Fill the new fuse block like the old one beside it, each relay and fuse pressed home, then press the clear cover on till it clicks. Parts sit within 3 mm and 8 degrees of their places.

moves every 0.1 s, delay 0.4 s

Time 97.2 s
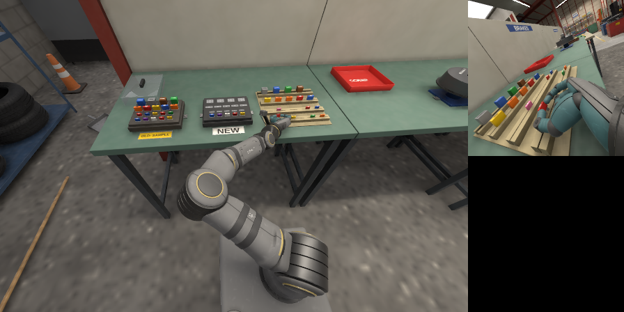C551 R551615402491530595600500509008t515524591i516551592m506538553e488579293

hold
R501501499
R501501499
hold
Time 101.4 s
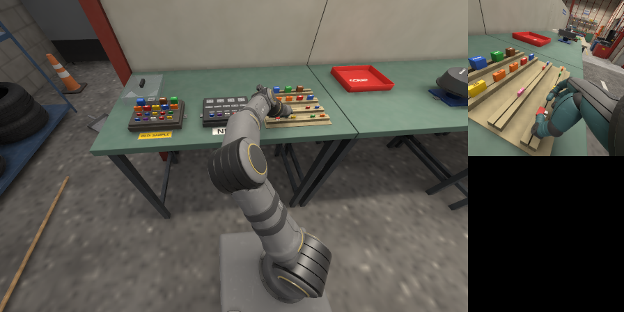C551 R551614401496587549600500509018t514517591i514560591m506537562e507560299

R500500503476500499500
R500500502476500499500e522536536
R500501502478500499500
R500502501484500499500
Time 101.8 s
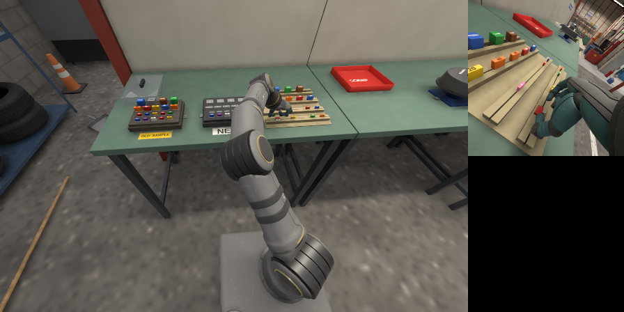C551 R551614401499598519600499509018t514517591i514560591m506537562e513567311

hold
hold
hold
hold
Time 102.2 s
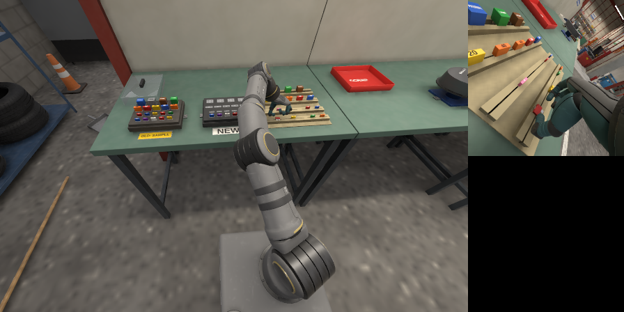C551 R551614401501600496600500509018t514517591i514560591m506537562e519576320

hold
R501502500
R501505499
R501508499
R500508499
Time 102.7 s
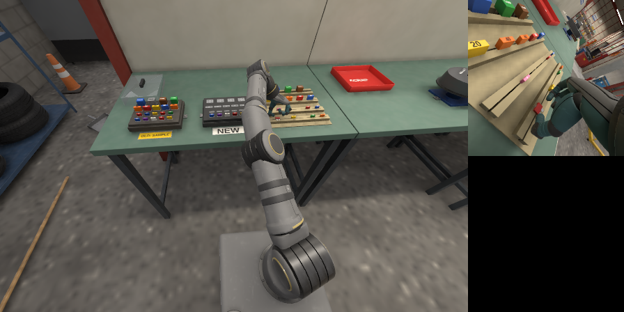C551 R551615400501599488600500509018t514517591i514560591m506537562e523580323

hold
hold
hold
R501500500
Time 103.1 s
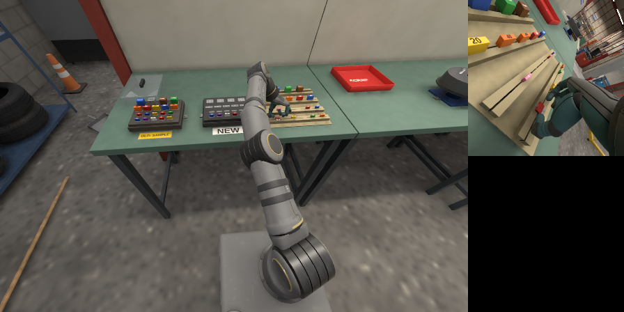C551 R551616400501599488600500509018t514517591i514560591m506537562e522580323

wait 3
R501501500
R501502500
R500503500
R500503500
R500503500
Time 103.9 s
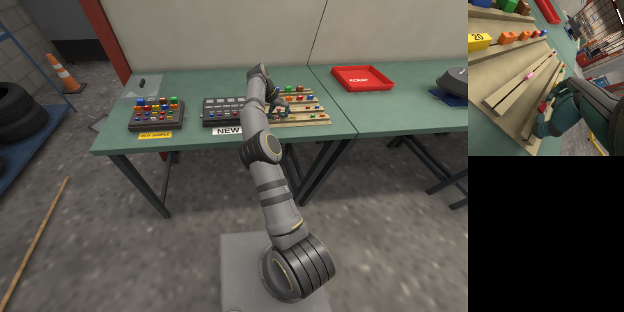C551 R551618400501599488600500509018t514517591i514560591m506537562e521580323

R501503500t500500499
R501500500i500501501
hold
R500499500
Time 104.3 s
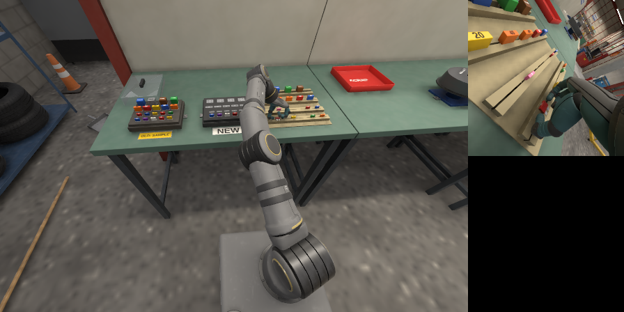C551 R551618400501599488600500509018t514518591i514560591m506537562e521580323

Ri499501501
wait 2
Rt500503501i500497501
Rt500505500i500495500
Ri501495500
Ri501495500
Rt501502500i501495500
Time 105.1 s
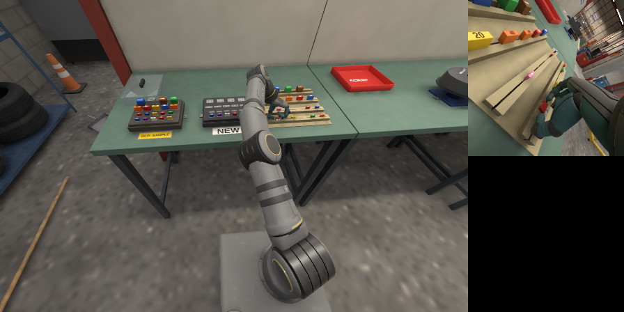C551 R551618400501599488600500509018t514518590i514560591m506537562e521580323

Ri500495500
Rt500502500i500495500
Rt500499500i499500500
Rt500501499i501499499m500500499
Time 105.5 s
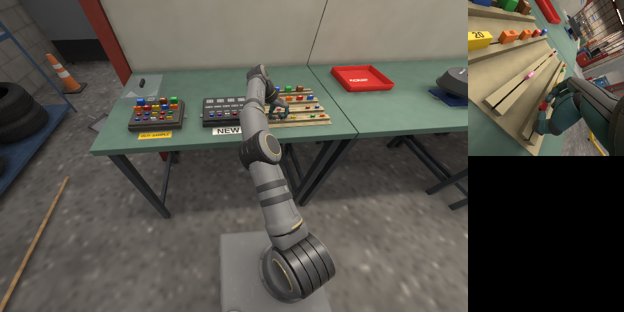C551 R551618400501599488600500509011t514522590i515555591m506537562e521580323

R501501500t500504499i501497498m500500497
R501501500
Rt500504499i500496499m500500497
R501501500i500495499m500500497
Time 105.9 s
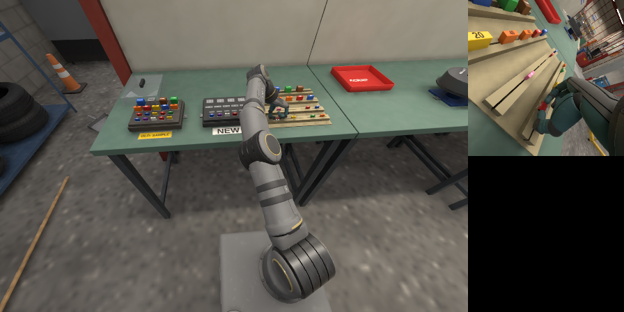C551 R551618400501599488600500509009t514523590i515552592m506537562e521580323

hold
Rm500500497
hold
hold
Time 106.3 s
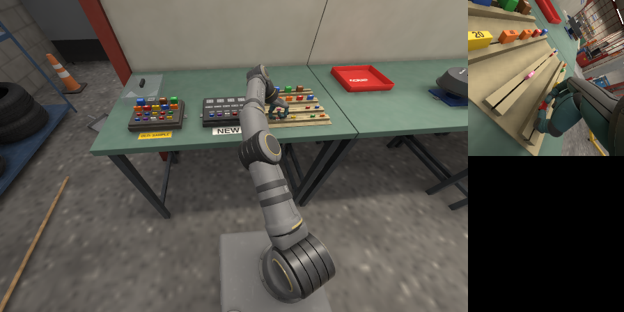C551 R551618400501599488600500509007t514524590i515552591m506537558e521580323

Rm500500498
hold
hold
Rm500501498
R500501500
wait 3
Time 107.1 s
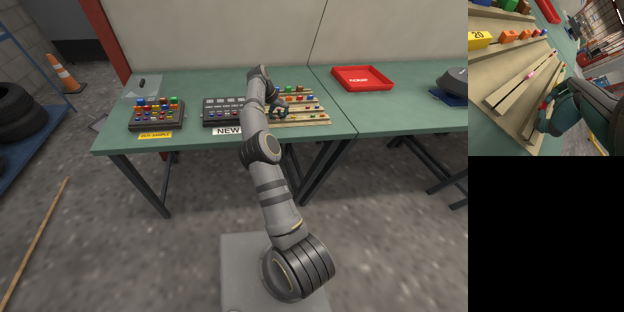C551 R551618400501599488600500509008t514524590i515552592m506537553e521580323

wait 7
R501497500
R501493500
R501490500
R501489500
R500492500
R500495500
hold
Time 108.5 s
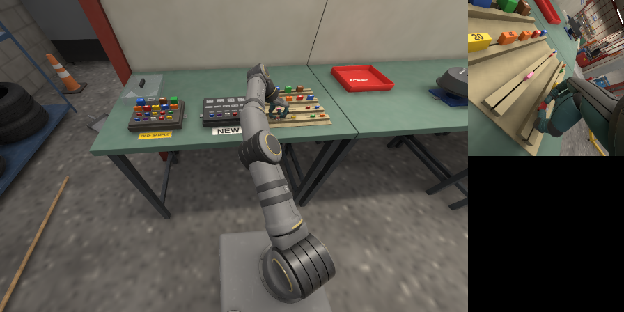C551 R551617400501599488600500509008t514524591i515552592m506538553e521580323

hold
hold
R501495500t500505498i501494497
R501492500t501507497i502493496
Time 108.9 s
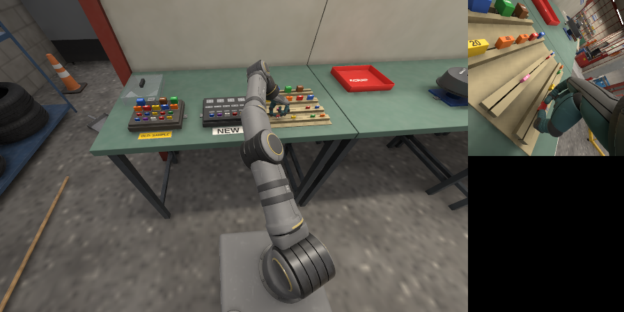C551 R551615400501599488600500509008t514524591i515552592m506538553e522579323

R501492500i502492496
Rt501508496i502491496
Ri501491496
hold
hold
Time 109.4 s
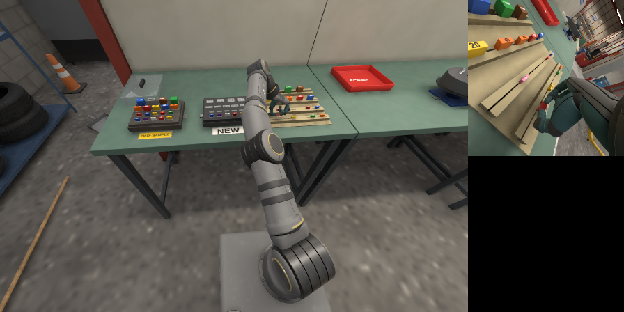C551 R551613400501599488600500509008t514524591i515551592m506538553e523579323

R500499500507500501500
R500500499515500501500
R500500498521500502500
R500501497523499502500
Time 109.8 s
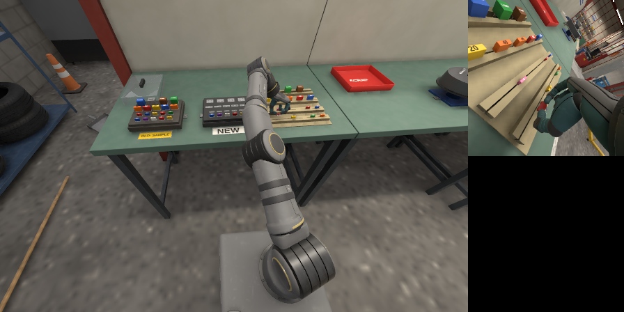C551 R551612400501599488600500509007t515524591i515551592m506538553e523579323

R501501497524499502500
R501501497524500502500
R501501498524500502500e484481469
R501501498524500502500
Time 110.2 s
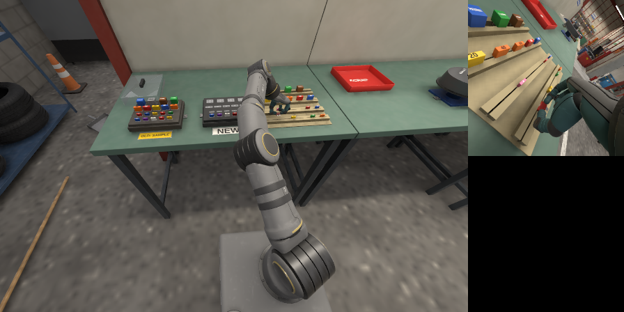C551 R551612401500600505600500509007t515524591i515551592m506538553e514571314

R501501498524500502500
R501502498523500502500
R501502499523500502500
R501502499523500502500
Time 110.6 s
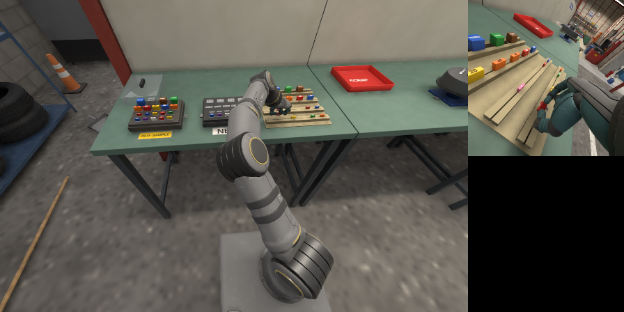C551 R551613401497595532600500510007t515524591i515551592m506538553e507564304

R500502499524500502500
R500502499524500502500
R500503499524500502500
R501503500524500502500
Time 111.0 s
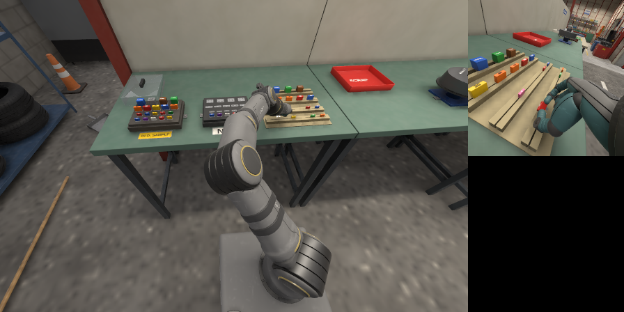C551 R551613401495584554600500510007t515524591i515551592m506538553e504562298

R501503500524500502500
R501503500524500502500
R501503500523500502500
R500503500522500502500
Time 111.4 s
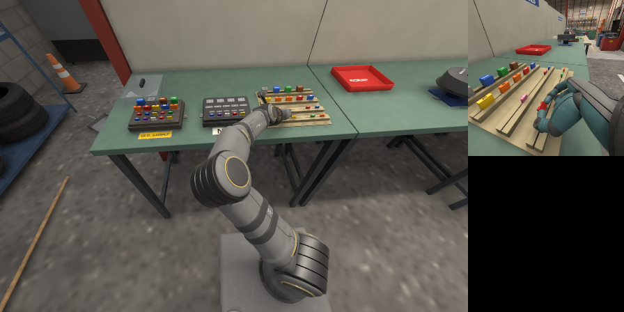C551 R551613402493566575600500510007t515524591i515551592m506538553e498564293

R500502500516500502500
hold
hold
hold
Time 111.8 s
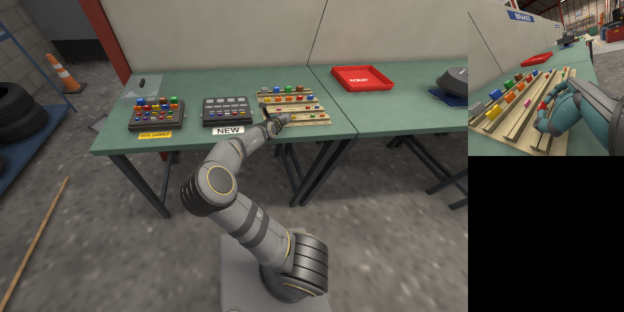C551 R551613402491540591600499510007t515524591i515551592m506538553e490574292

hold
R501502500
R501503499
R501505499
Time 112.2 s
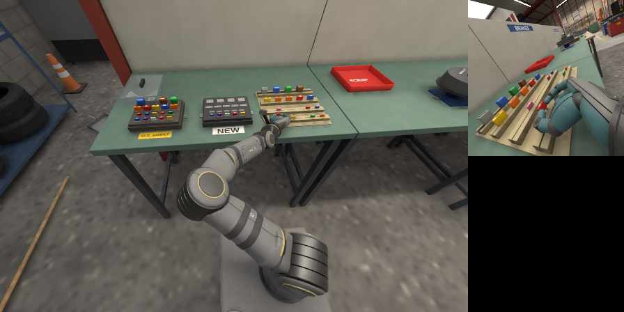C551 R551613402491530595600500510007t515524591i515551592m506538553e489577292

R501504499
R501504499
R501503500
R501502500
hold
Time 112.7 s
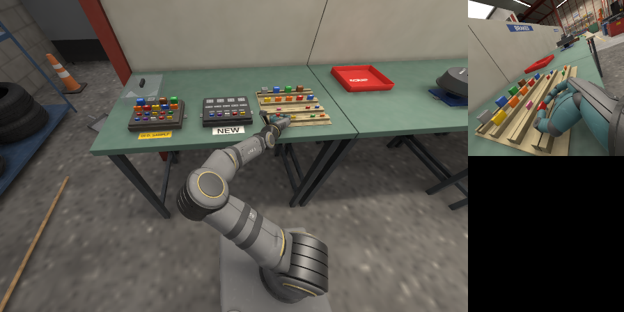C551 R551614402491530595600500510007t515524591i515551592m506538553e489577292

hold
R501501500
hold
R501502499
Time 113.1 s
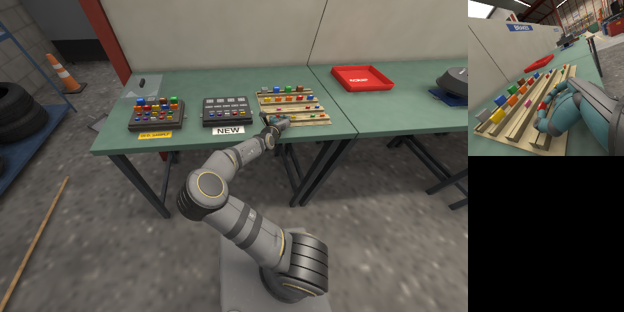C551 R551615402491530595600500510007t515524591i515551592m506538553e488578293

R501503499
hold
R501502499
hold
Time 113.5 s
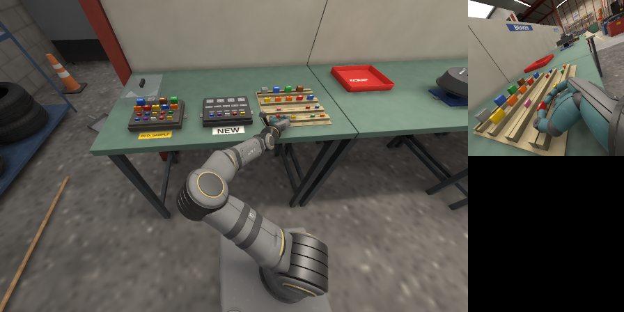C551 R551616402491530595600500510007t515524591i515551592m506538553e488578293

hold
hold
Rt500504499i501495498
Rt500500499i500499500
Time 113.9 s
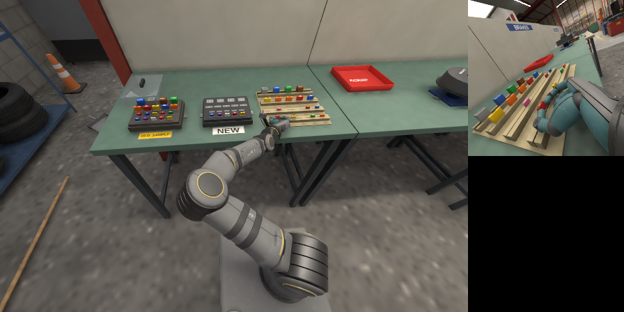C551 R551617401491530595600500510007t515524591i515551592m506538553e488578293

Rt500499500i500501500
Rt500498500i500502500
Rt500497500i500503500
Rt499495500i499507500m500499502
